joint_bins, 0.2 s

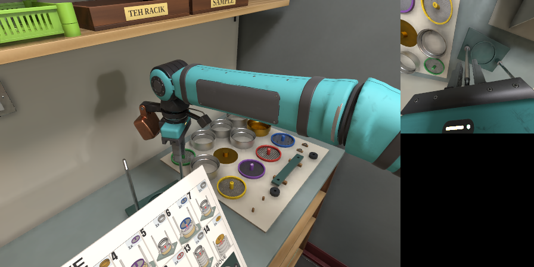R joints -16 10 86 0 84 -27, 733 195 985, 0 0 -100, -69 72 0, 23. Base. Camera 252 413 1407, 71 -43 -56, -54 -84 -3

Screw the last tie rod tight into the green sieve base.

128 128 131 128 125 128 52 128 128 128
